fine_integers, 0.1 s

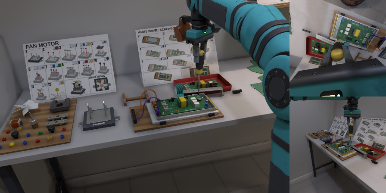R 690 121 217, -2 -2 -100, -69 72 0, 31. Camera -210 266 566, 86 9 -50, 5 -100 -8
68978,12100,21681,11628,-28895,223,3092

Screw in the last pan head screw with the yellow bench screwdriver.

69034,12040,21454,2454,-31005,92,12
